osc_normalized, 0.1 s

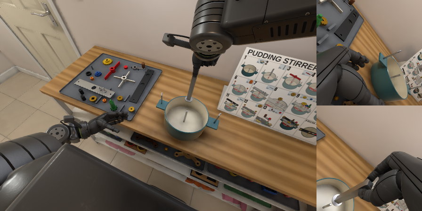R 468 60 308, 0 0 -100, 100 0 0, 4, tips 14 27 104, 13 49 105, 6 38 53, -9 36 47, -18 35 43. L 299 265 126, 29 -96 -3, -89 -29 36, 81, tips 13 10 103, 18 -89 104, 3 -90 105, -11 -90 102, -24 -88 86. Base. Camera 118 30 590, 54 24 -81, 41 -91 0

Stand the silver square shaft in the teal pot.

[0.003, -0.009, -0.099, 0.000, 0.000, 0.000, 1.00, 0.000, 0.000, 0.000, 0.000, 0.000, 0.000, 0.000, 0.000, 0.000, 0.000, 0.000, 0.000, 0.000, 0.000, 0.000, 0.001, 0.004, -0.001, 0.000, 0.000, 0.000, -1.00, 0.000, 0.000, 0.000, 0.000, 0.000, 0.000, 0.000, 0.000, 0.000, 0.000, 0.000, 0.000, 0.000, 0.000, 0.000, 0.000, 0.000, 0.000]
